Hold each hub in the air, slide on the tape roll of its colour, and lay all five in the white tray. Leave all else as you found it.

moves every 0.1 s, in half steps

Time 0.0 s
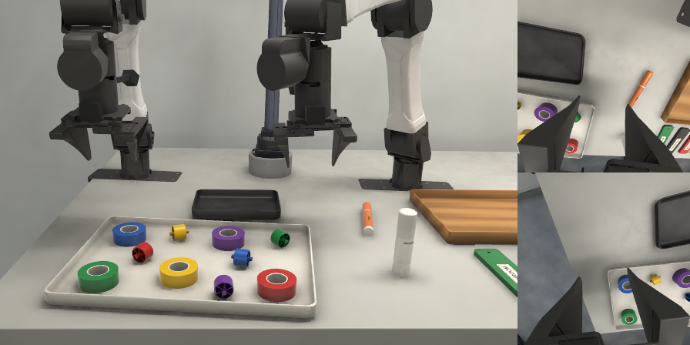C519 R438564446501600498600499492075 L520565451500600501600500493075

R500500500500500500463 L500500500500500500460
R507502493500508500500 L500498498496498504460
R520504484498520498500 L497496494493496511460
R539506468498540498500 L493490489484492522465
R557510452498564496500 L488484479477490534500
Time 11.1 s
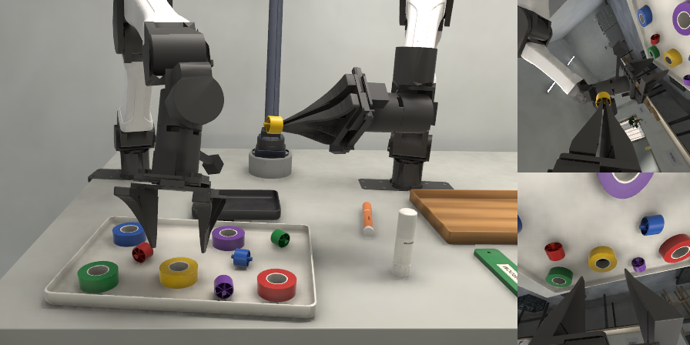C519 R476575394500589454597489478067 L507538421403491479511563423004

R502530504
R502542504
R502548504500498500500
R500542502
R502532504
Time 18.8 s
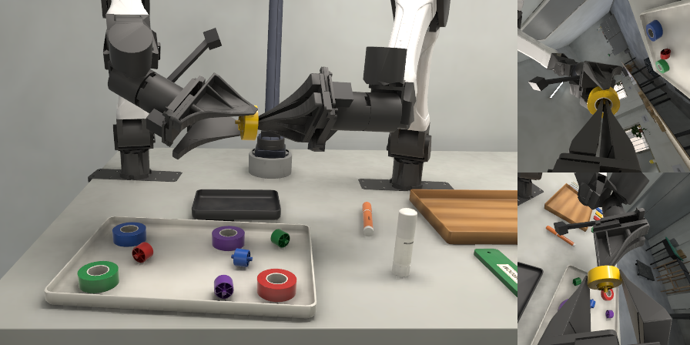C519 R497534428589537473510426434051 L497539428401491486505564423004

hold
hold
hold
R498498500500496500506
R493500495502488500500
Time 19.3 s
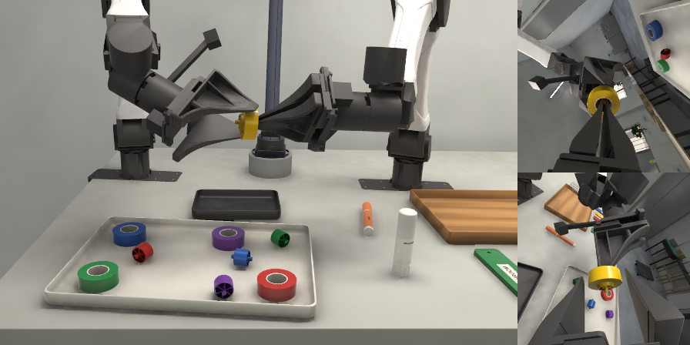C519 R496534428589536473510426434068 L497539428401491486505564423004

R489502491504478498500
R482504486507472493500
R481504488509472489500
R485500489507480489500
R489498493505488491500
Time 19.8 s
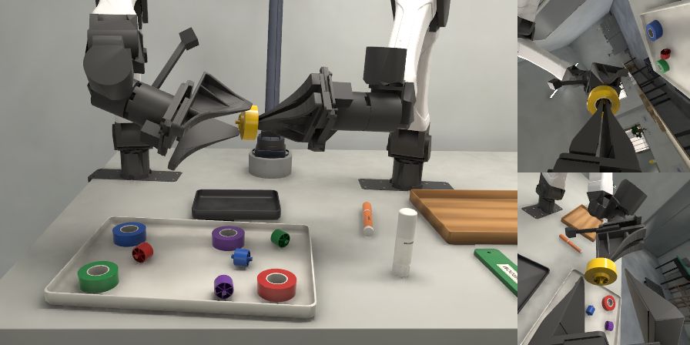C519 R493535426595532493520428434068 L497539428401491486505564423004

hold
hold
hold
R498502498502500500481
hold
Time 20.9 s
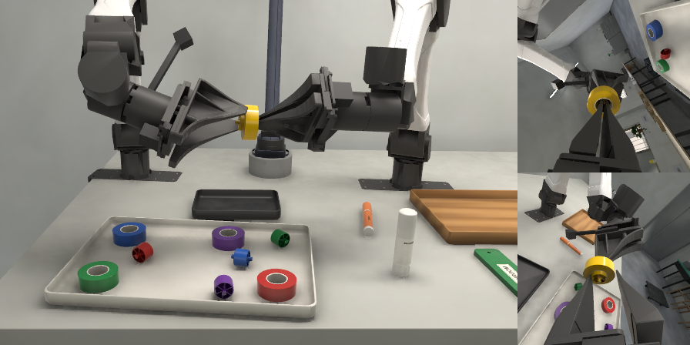C519 R493535426595530496520428434038 L497539427401491486505564423004

hold
hold
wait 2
L496500500500502500510
L496500500500502500506
hold
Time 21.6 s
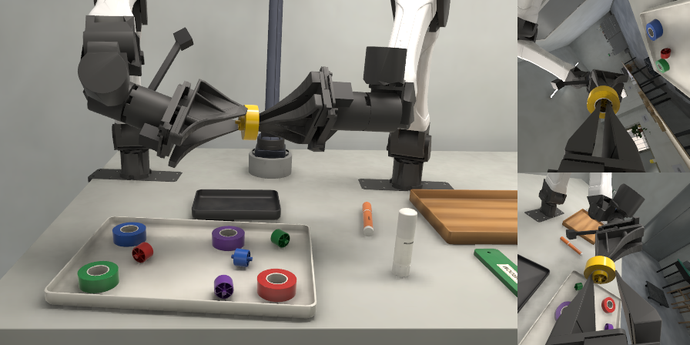C519 R493535426595530496520428434038 L497539427401491487504564423010

hold
R494500501 L504500502500500500500
R475502494498500502500 L517500504500498500500
R462512480491504515500 L517500504506490501500
R453532457480508538500 L510498497515476505500
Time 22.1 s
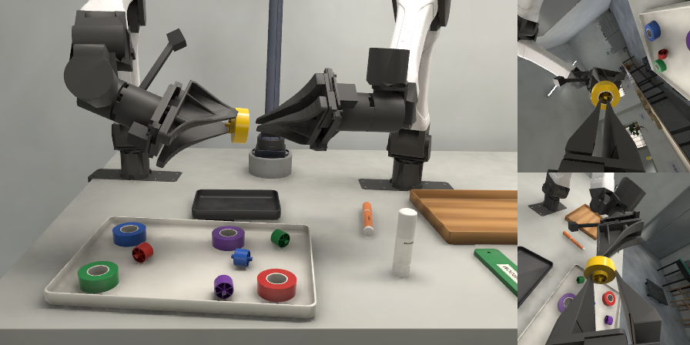C519 R489537424594534494523427435038 L498539428402491483507565424010

R460550444470508561500 L499496490521466508500
R474558440465504574500 L490498483523460510500
R482562440466500578500 L484498486523462510500
R486564441468496582500 L485498488519466510500
R488564441470490583500 L489498491515474509500
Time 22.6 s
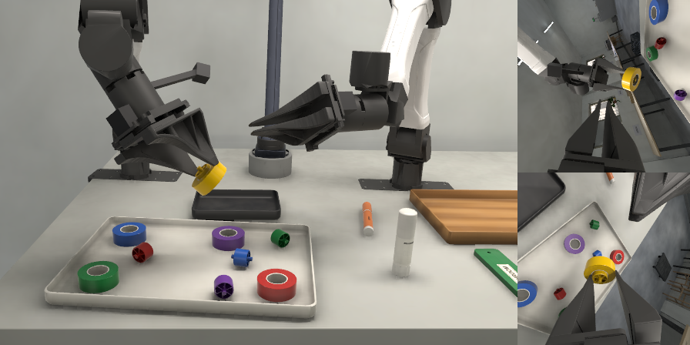C519 R482553408552581474569442456038 L496539424414490451523580444010

R484562441475486585500 L491500493511482507500
R486566441479482585500 L496498496506490503500
R486576443481482584500 L498496500502496502500
R489586455487484572500
R493592475497488547500
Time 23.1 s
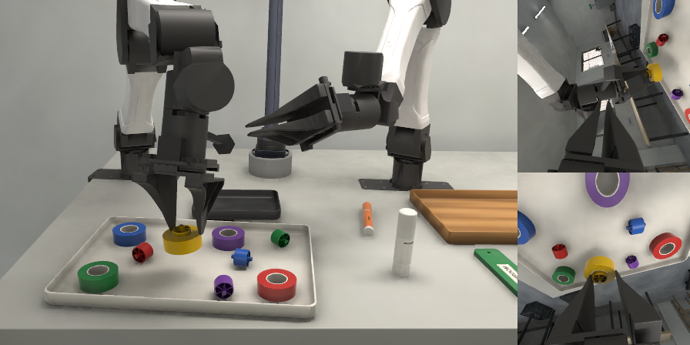C519 R479572394496592461596493474038 L495539423417490445525582448010

R497578492502494524500
R502550496501496510500
R502528496
R500524500
R500522504
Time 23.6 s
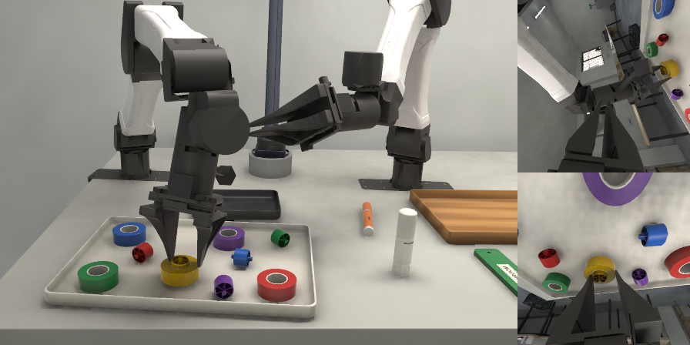C519 R479582394491592462597499475038 L495539423417490445525582448010

R502516504
hold
hold
R502510502502500502513
hold
hold
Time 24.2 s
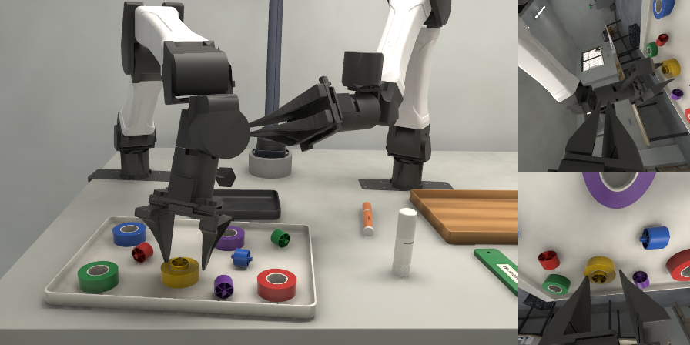C519 R479583394491592462597500475051 L495539423417490445525582448010

hold
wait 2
R500484500500500500500
R504462498498498500500
R525440489493486495500
R540432474487476491488
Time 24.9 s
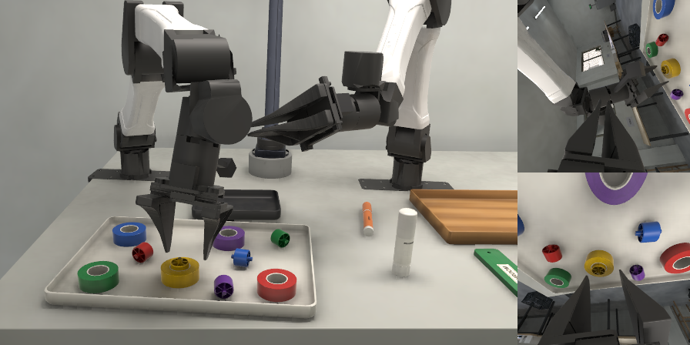C519 R480576393493592460598498478051 L495539423417490445525582448010

R560448458479466488500
R570478453479462488500
R555514464487468491500
R532536479498480498500
R515536492504492502500
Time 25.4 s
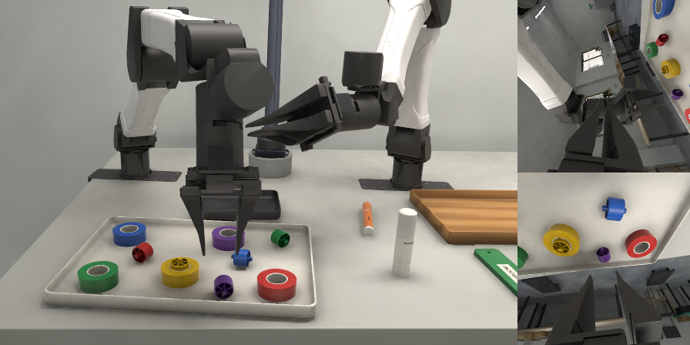C519 R492572384511585449599489504039 L495539423417490445525582448010

R506528499506496503500
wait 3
R504506504
hold
hold
R504518502
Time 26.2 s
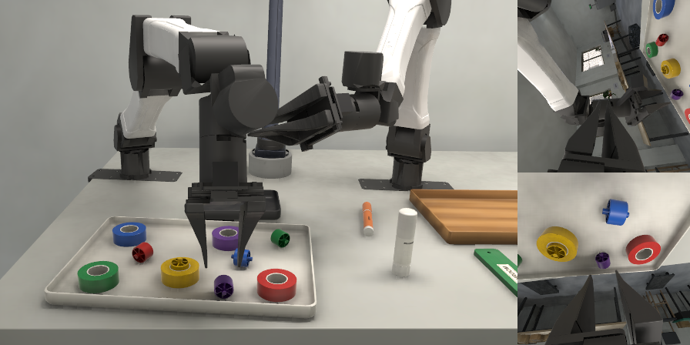C519 R493575384511587451599490505039 L495539423417490445525582448010

R504532502502500500500
R504544502
R504550502
R506538501 L500500502
R506526499
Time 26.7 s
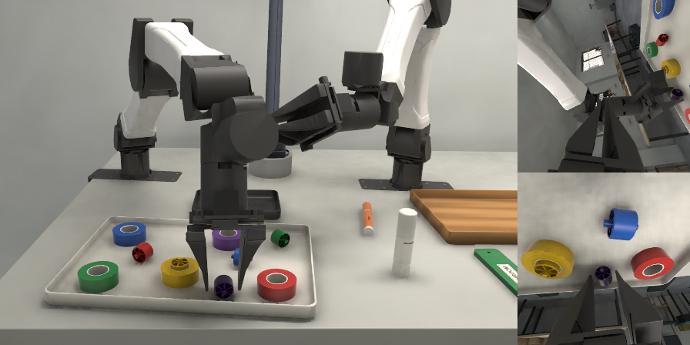C519 R493583383510587452599491504039 L495539423417490445525582448010

R504516500
hold
hold
hold
R502508502502500498480
hold
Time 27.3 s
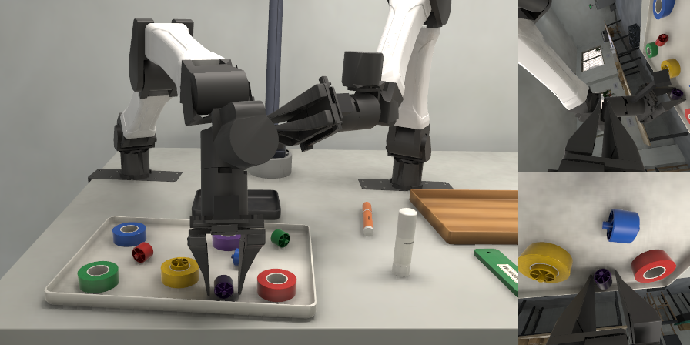C519 R493584383511587452599489504026 L495539423417490445525582448010

R506506503502498500500
hold
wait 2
R502478500498500498490
R502446500494496497500
R495414509488482501500
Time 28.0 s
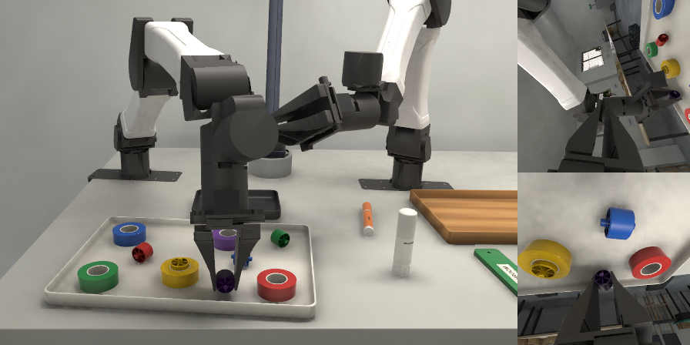C519 R493582383512586451599489505024 L495539423417490445525582448010

R496392519486460505500
R485396530485434514500
R486418542484414522500
R483436546483404526500
R481444546480402524500
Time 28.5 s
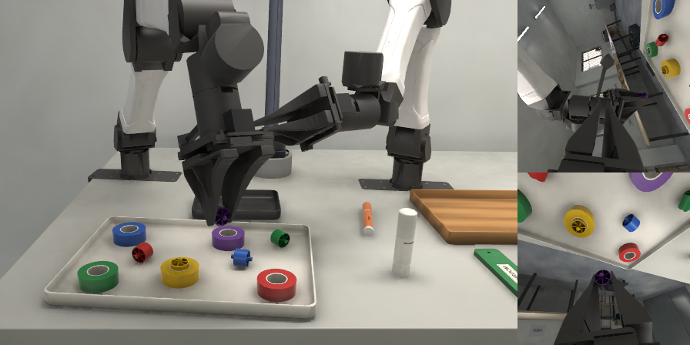C519 R490562389527583451586503552024 L495539423417490445525582448010

R481448546476402523500
R479448546472402521500
R481446546466404518500
R481444546461406516500
R483444548457408512500
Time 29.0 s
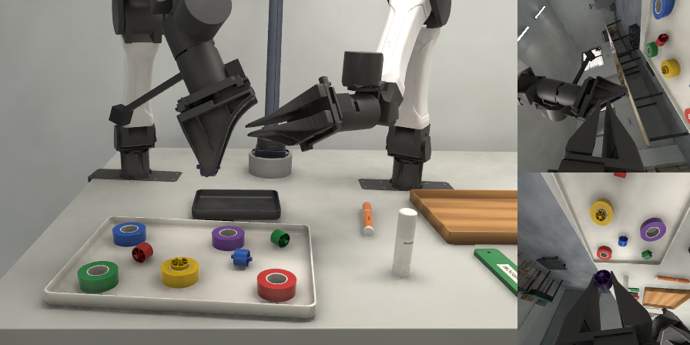C519 R485548402549580466508535593024 L495539423417490445525582448010

R489446547455412509500
R507456552458426506500
R525466552466446503500
R526482540480472500500
R523492524
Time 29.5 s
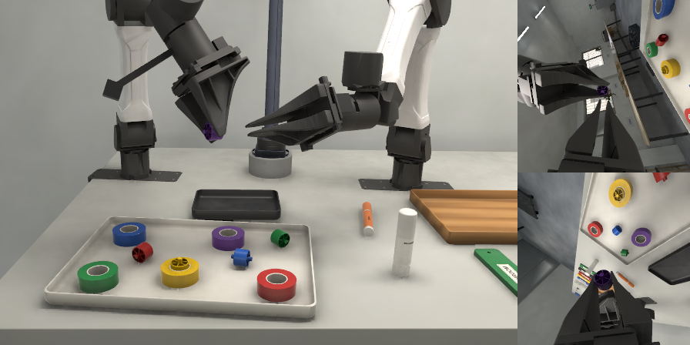C519 R487538413562574473459559569024 L495539423417490445525582448010

R515496511
hold
R502494502
hold
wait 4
L487500495500500500506
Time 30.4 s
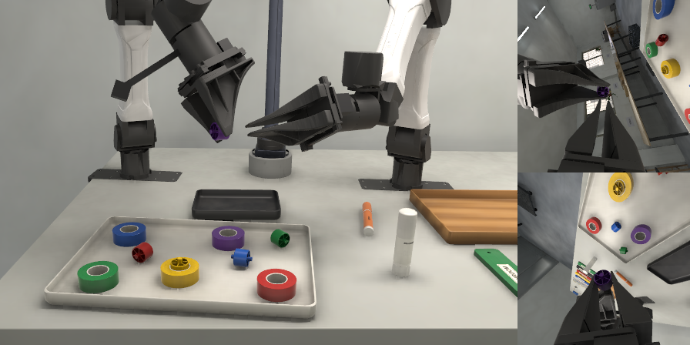C519 R489539415562574474459560569024 L495539423417490445525582448010

L475500491
L469498487
L475498489
L485500491502500500500
hold
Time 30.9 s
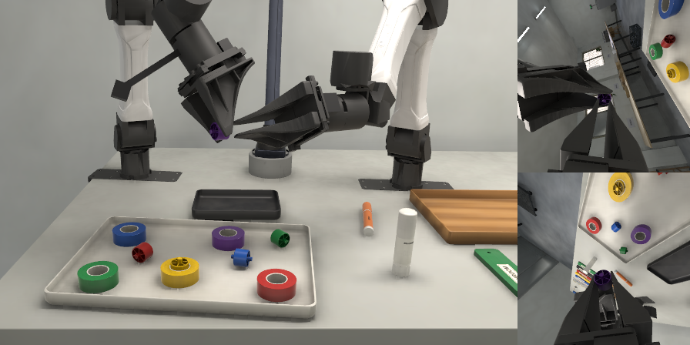C519 R489539415562574474459560569024 L490538421417490445524582448016

hold
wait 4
L491504495
L485504489
L483504488502500498500
L487502489
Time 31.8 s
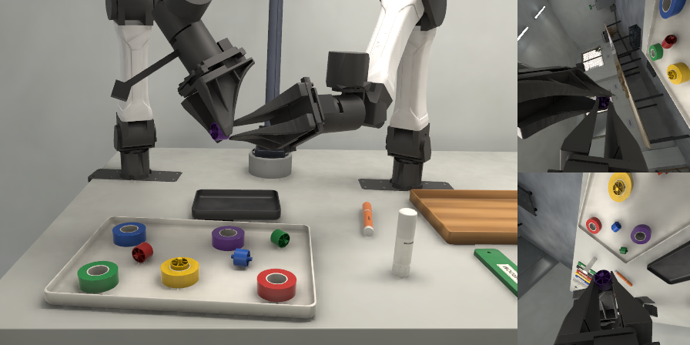C519 R489539415562574474459560569024 L488539419417491445524582449016

L491502493
hold
hold
L498502498500500500484
hold
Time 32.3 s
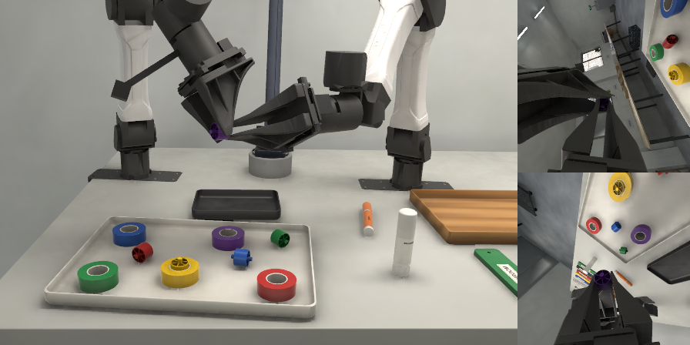C519 R489539415562574474459560569024 L487538419417491446524582449005

hold
hold
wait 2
R502494502498500498520
hold
hold
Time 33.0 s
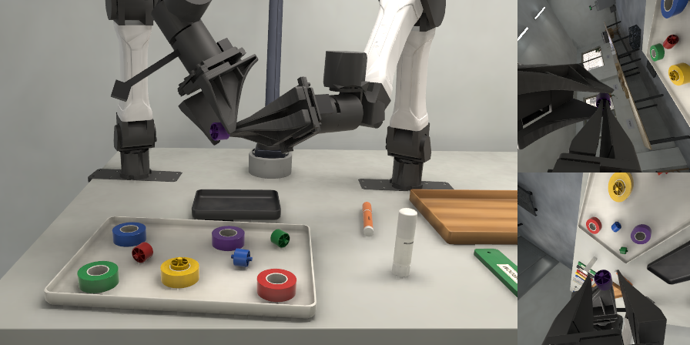C519 R489539415562573473459560569044 L487538419417490446524582449004

hold
R493496495498500500523
R478498482
R472508479512518499500 L506502501500500498500
R472528483532550497500 L521502508498502498500
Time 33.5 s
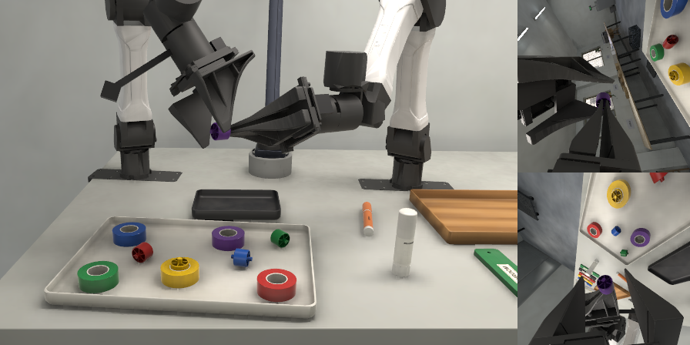C519 R486539412561574472462558572067 L487538419417491446524582448004

R488548497548576495500 L545502511492506497500
R499556508553592491500 L575500502485512495500
R516558516551600489500 L594496494479516492500
R522558522547604487500 L602496492475520491500
R525558524541608486500 L595498490473522489500
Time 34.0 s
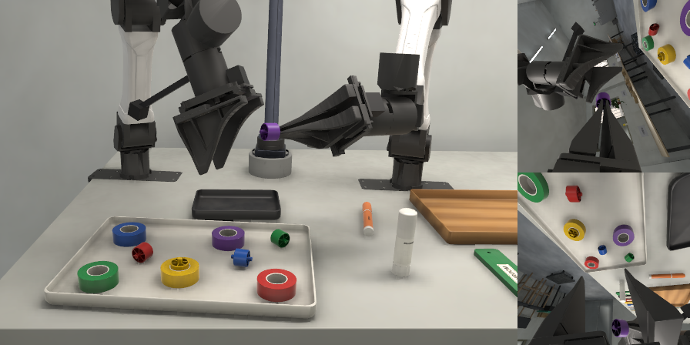C519 R487554416541584465542517589067 L508539418410490458522572435004

R522556522535610484500 L585500487475520489500
R523560524528608483500 L565500489479514490500
R521564524524608481500 L545498491485510493500
R520568522518600482500 L527498493
R518570518511586485500 L512498495
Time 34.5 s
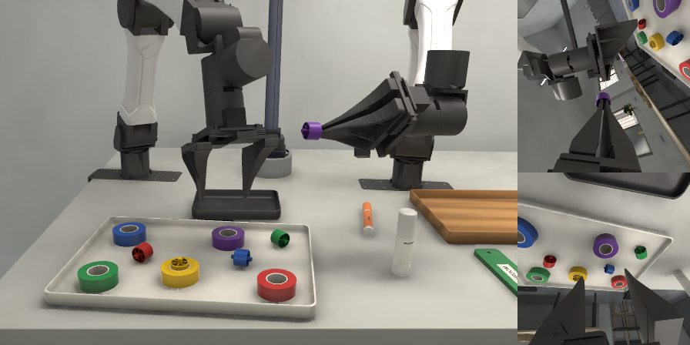C519 R491566421519588457595493529067 L520540417406491468519563425004

R513564513505558489500
R507552505504528496500
R502534500
R500518500500502500500
hold
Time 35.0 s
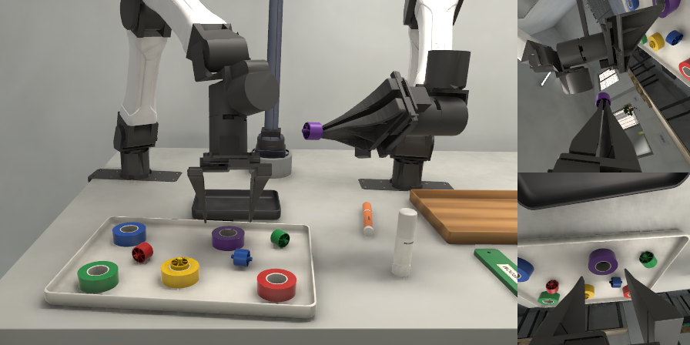C519 R493577423512589455599488503067 L520540416406491468520563425004

hold
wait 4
R500512500
R500522500
R502534502
R502538502
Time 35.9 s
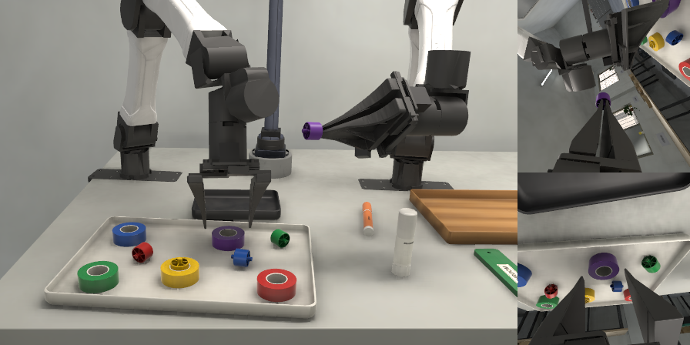C519 R493579423512589455599488503067 L520540416406491468520563425004

R500534502
R500524500
R500514500
hold
hold
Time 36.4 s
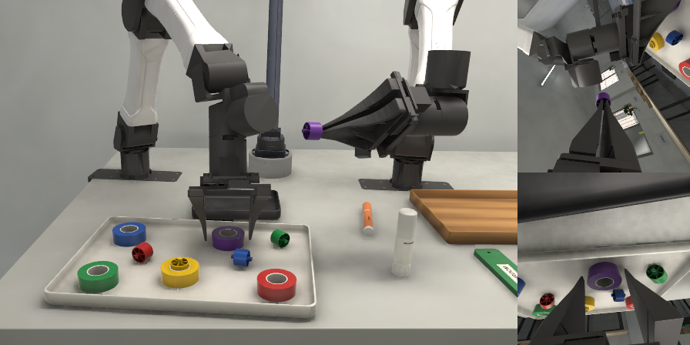C519 R493584423512588455599488503067 L520540416406491468520563425004

R500506500500500502460
R500506500500500502460
R500506500500500500460
R500504500500500500490
R502506504500500502490
R502506504500500502490
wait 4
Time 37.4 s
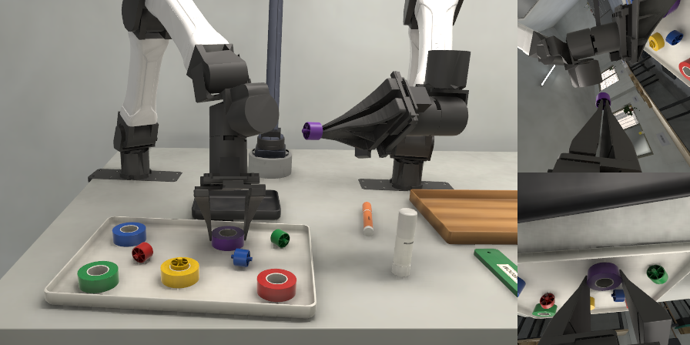C519 R493584423512588455599488503051 L520540416406491468520563425004

R502482500500500500500
R502454500498500496500
R502418500500506484500
R496392502505516469500 L500498498
R488388501513528448500 L490500503498502500500
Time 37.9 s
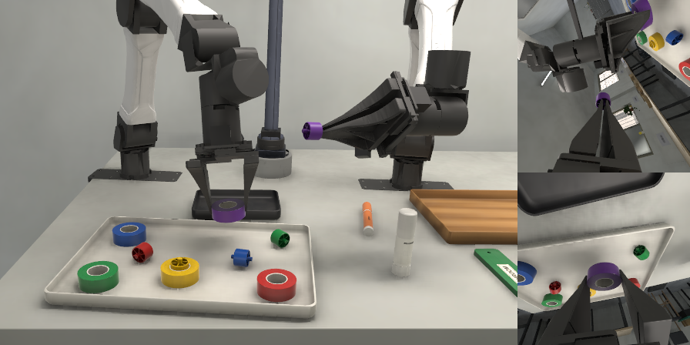C519 R492569423520588457597475495051 L520540417406491468519563424004

R480400504519536432500 L481500506500504500500
R477416506526540423500 L460498518500510500500
R475424511530538423500 L441498528500514500500
R477424508534534422500 L429498533500518500500
R477420506534528422500 L429498533500518500500
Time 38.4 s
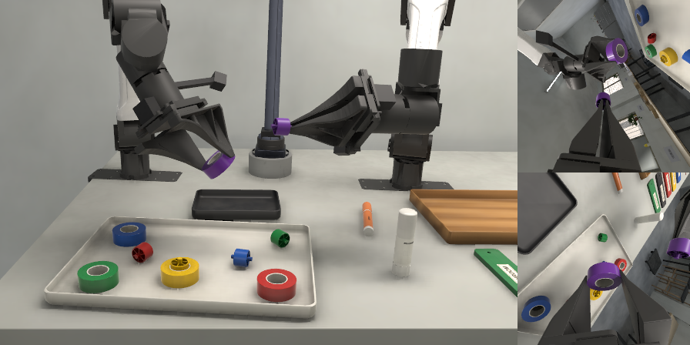C519 R486552424556574464563433460051 L509539422403491477512563423004

R479416506536524422500 L435498531500514500500
R483418510537518426500 L446500526500512500500
R503428514532510438500 L462500518500508500500
R524444516523502453500 L475502511500506500500
R529466511513500473500
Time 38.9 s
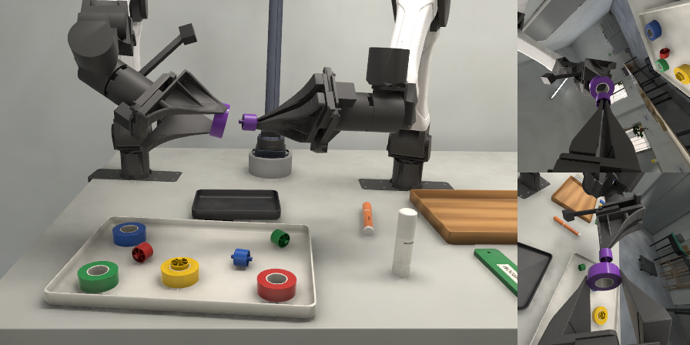C519 R486534427587542473514428432051 L497539428401490487504563422004

R527486505505500487500 L494500499
R517494504
R508496503498500498500
hold
hold
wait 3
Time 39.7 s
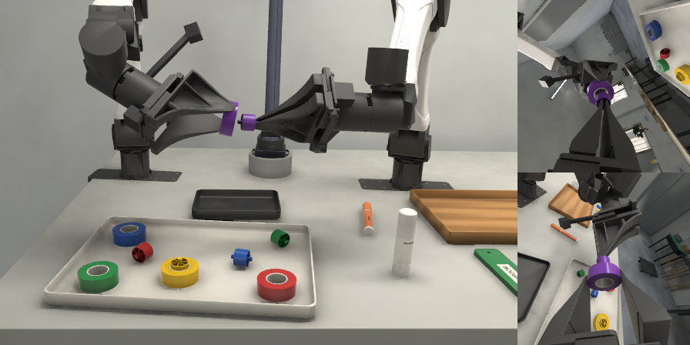C519 R489534427588540473511429430051 L497539428401490487504563422004

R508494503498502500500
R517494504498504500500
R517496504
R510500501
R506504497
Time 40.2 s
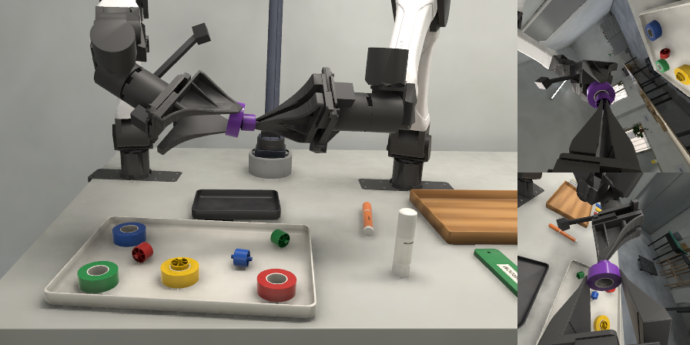C519 R491534428587540472510429430051 L497539428401490487504563422004

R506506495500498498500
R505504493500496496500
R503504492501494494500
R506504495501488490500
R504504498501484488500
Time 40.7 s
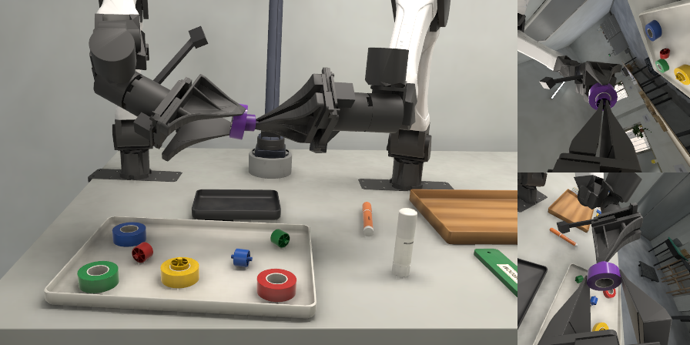C519 R492535427591535477510429431051 L497539428401490487504563422004

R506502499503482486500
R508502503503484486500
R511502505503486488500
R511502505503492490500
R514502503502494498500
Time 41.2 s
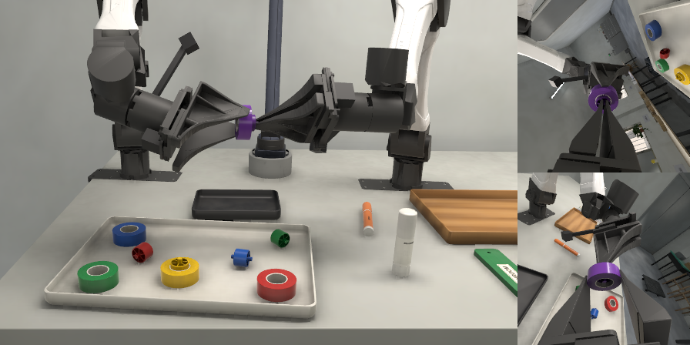C519 R494536428596526488511430430051 L497539428401490487504563422004

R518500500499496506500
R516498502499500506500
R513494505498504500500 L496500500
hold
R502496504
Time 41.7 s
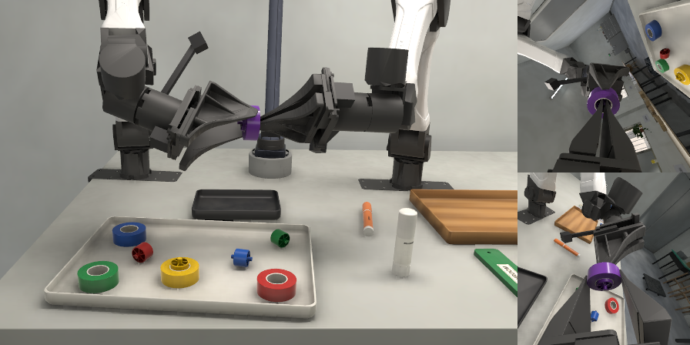C519 R497535428595528487512430430051 L497539428401490487504563422004

hold
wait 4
R502496502498500500511
hold
hold
hold
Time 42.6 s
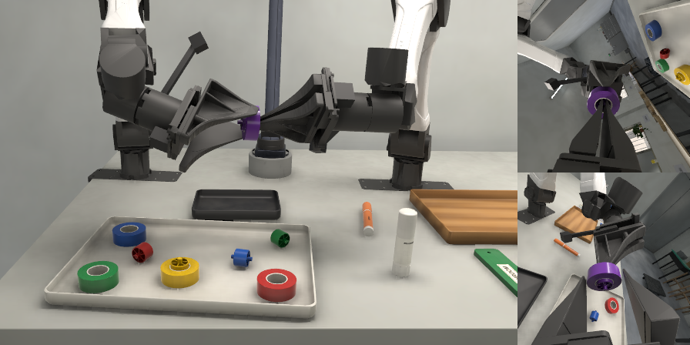C519 R497535428595528487512430430062 L497539428401490487504563422004

R498496498500496502506
R491498489503490506500
R486498481505486508500
R482500478507486507500
R484500486507488505500
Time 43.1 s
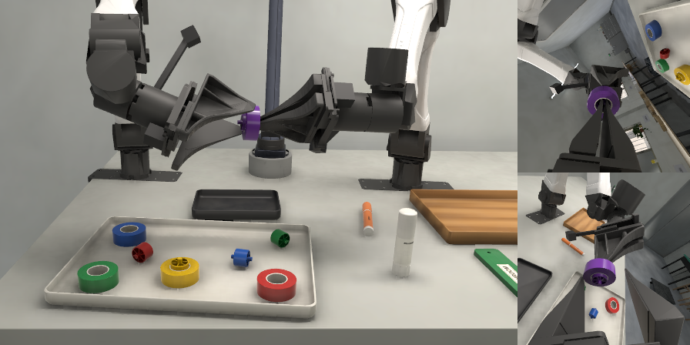C519 R494535426594533496521432430068 L497539428401490487504563422004

hold
hold
hold
R500500498502500498481
hold
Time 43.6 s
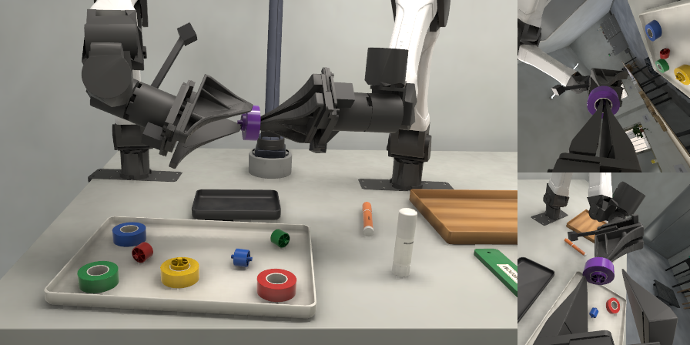C519 R494535425594534499523433429059 L497539428401490487504563422004

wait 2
R500502500500500500500
R506502501
R504502502500502500486
hold
R502498504
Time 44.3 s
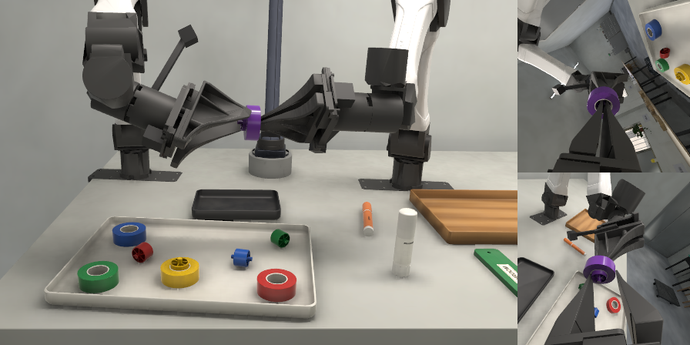C519 R494536425594534499523434429038 L497539428401490486505563422004

hold
hold
hold
R502494504498498500507 L496500500500502500510
L496500500500502500506
L496500502
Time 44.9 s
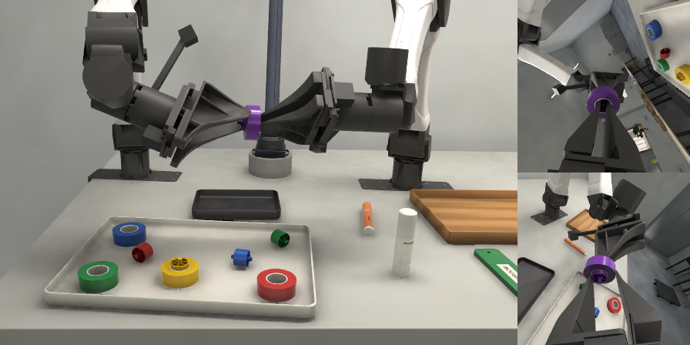C519 R494536426594534499523434429038 L497539428401490487504563422010

R504494502
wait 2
R494496499 L506502501500498500500
R475498493498500500500 L522502502500496500500
R469508489489500515500 L542502496504486502500
R471524489474500539500 L562502476513466505500
